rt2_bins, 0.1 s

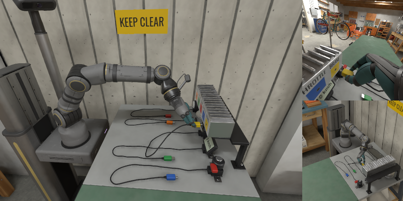R 637 -129 167, 59 0 -81, 1 -100 1, 6, tips 13 27 104, 13 52 105, 6 38 53. Base. Camera 527 -606 536, -8 86 -50, 100 8 -2

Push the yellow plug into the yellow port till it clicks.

0 128 129 128 128 129 127 255 128 128 128 128 128 128 128 128 128 128 128 128
